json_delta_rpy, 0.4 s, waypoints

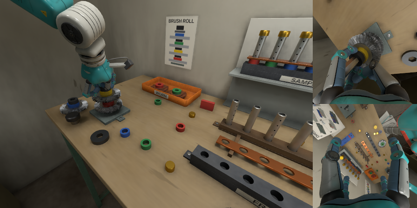R 353 -271 559, 0 0 -100, 0 100 0, 126, tips 0 -73 123, 72 0 123, 0 72 123, -72 0 123. L 438 389 103, 32 29 -90, -1 -95 -31, 0, tips 0 -23 85, 32 0 126, 0 -27 125, -19 0 91. Base. Head 28 31. Camera 155 42 303, 75 40 -52, 47 -88 0

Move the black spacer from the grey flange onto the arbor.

{"right": {"position": {"x": 1.4, "y": 0.7, "z": -0.3}, "rotation": {"roll": 0.1, "pitch": 0.0, "yaw": -0.1}, "ring": {"ring_x": 0.1, "ring_y": 0.0, "ring_z": 0.0}}, "left": {"position": {"x": 0.1, "y": -0.2, "z": -2.9}, "rotation": {"roll": -0.2, "pitch": 0.4, "yaw": -0.1}, "grip": 0.05, "thumb": {"thumb_x": 0.0, "thumb_y": -0.5, "thumb_z": 0.5}, "index": {"index_x": 18.7, "index_y": 0.0, "index_z": 0.0}, "middle": {"middle_x": 0.0, "middle_y": -16.8, "middle_z": 1.0}, "ring": {"ring_x": -0.4, "ring_y": 0.0, "ring_z": -0.2}}, "base": {"forward": -0.8, "left": 0.0, "turn_left": 0.0}, "head": {"pan": -0.2, "tilt": 0.0}}
